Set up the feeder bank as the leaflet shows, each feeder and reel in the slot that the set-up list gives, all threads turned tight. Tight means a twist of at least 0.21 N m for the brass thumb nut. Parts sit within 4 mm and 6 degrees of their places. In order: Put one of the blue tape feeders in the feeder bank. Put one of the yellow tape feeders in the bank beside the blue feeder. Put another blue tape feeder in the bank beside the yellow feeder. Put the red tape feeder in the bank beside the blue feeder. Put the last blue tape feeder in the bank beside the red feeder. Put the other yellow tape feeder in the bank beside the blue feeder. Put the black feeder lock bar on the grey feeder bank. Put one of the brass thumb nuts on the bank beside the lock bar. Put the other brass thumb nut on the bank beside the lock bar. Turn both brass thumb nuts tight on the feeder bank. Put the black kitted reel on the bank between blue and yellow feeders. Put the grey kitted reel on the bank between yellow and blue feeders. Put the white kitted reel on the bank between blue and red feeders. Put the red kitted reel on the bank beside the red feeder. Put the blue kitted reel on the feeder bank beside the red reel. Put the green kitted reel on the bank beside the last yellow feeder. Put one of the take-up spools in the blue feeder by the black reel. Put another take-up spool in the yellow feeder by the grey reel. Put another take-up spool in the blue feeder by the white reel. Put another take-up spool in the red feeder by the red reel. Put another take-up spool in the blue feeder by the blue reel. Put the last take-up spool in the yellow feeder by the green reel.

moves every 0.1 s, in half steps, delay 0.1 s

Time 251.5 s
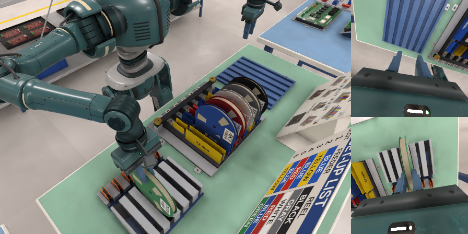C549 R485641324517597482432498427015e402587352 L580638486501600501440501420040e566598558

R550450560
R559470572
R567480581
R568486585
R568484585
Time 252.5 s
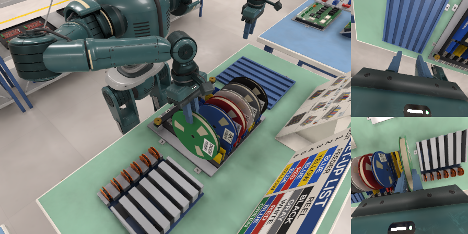C549 R517629365518597483432499427015e435571352 L580638486501600501440501420040e566598558

R557496570e573482519
R539510547e549492513
R518518523
R504514506
hold
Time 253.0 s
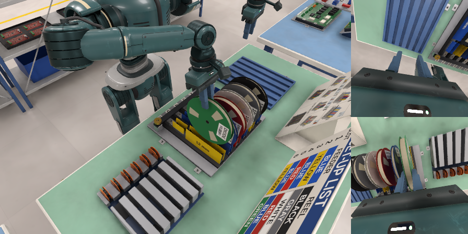C549 R526631375518597483432499427015e447569355 L580638487501600501440501420040e566598558

hold
hold
hold
R502512496
R504528496
R502542498
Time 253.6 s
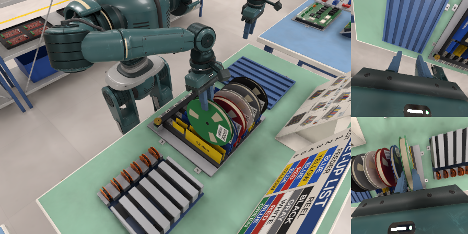C549 R526634375518597483432500427015e448570355 L580638487501600501440501420040e566598558

R500546500
R500552500
R500556500
R500546500
R498530500
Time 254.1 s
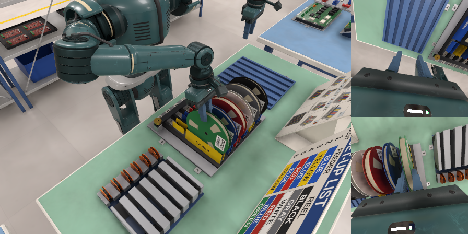C549 R526648375518597483432499427015e450576353 L580638486501600501440501420040e566598558

R500514500
R500508498
hold
hold
R500500498
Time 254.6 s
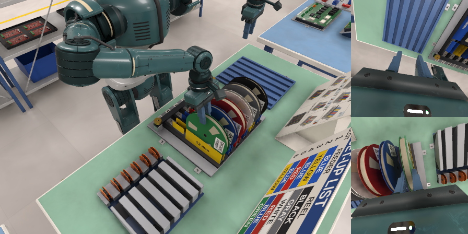C549 R526649375518597483432500427015e450577353 L580638487501600501440501420040e566598558

hold
hold
hold
R500500500
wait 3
R500498500500500500510
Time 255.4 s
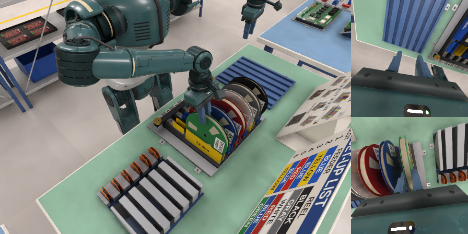C549 R526649375518597483432500427015e450577353 L580638487501600501440501420040e566598558

R500500500500500500509
hold
R500488498
R502464498
R494444496
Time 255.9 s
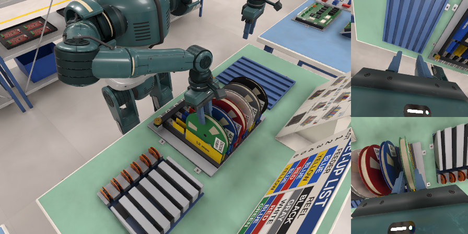C549 R526645375518597483432500427024e449576353 L580638486501600501440501420040e566598558

R480436495
R455456491
R429492487502500502500
R417532484
R421558484e429528485
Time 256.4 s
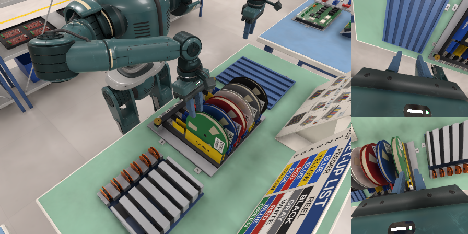C549 R513639372518597484432500427024e435575351 L580638487501600501440501420040e566598558

R427574485502500502500e437534488
R431576485e439538490
R429576487502500502500
R429576487
R431574487502500502500
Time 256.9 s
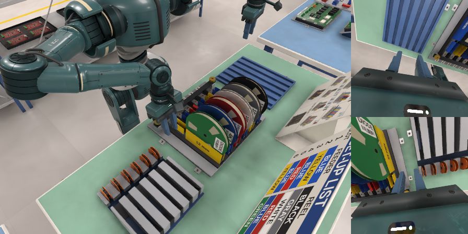C549 R495659368517597485432500427024e418585349 L580638486501600501440501420040e566598558

R435570487
R449556488
R465540492500500502500e466532506
R480522495
hold
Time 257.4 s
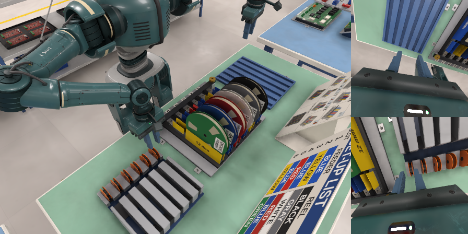C549 R483672366516598486432500427024e407594350 L580638487501600501440501420040e566598558

R498500500
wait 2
R500502500
R500518502
R500534502
R498540500
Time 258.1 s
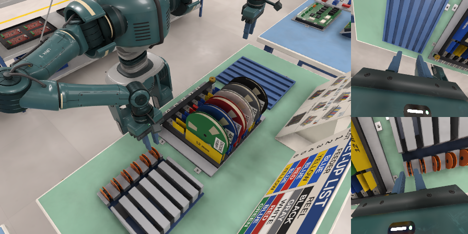C549 R483674366516598486432500427024e408595350 L580638487501600501440501420040e566598558

R498536500
R498526500
R500516500
hold
hold
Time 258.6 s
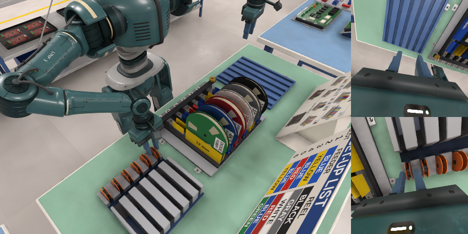C549 R482681366516598486432500427024e409598349 L580638487501600501440501420040e566598558

hold
R500500500500500502476
hold
hold
hold
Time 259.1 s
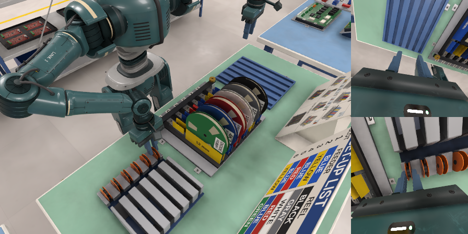C549 R482681366515598486432499427012e410597349 L580638487501600501440501420040e566598558

hold
hold
R500488502
R502466502
R509442509
R520426523500500500500
